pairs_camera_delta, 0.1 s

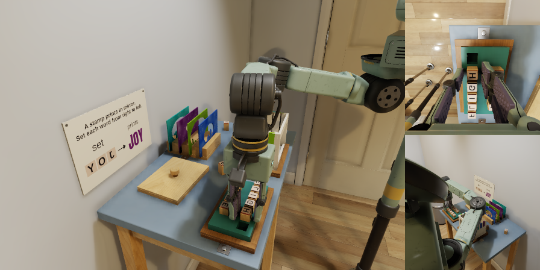R 91 153 525, 3 90 44, -91 -15 39, 34. Base. Camera 420, -3 -90 -44

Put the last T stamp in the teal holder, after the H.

position x=+0 y=-5 z=-3 | base forward=+0 left=+0 turn_left=+0.0
